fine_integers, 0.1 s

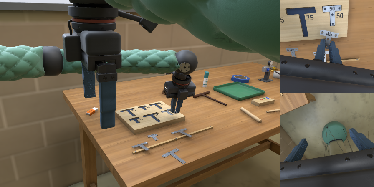R 542 34 305, 0 0 -100, 0 -100 0, 110. L 937 373 73, 5 20 -98, 98 -19 1, 12. Camera 465 -303 461, 39 84 -37, 91 -41 3
54230,3419,30458,31400,5,-43,11000,93679,37286,7255,-23167,-19146,-2483,1233

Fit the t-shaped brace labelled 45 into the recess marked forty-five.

54203,3438,30452,31403,-1,-23,11000,87986,38545,6947,-21859,-20716,-1975,945
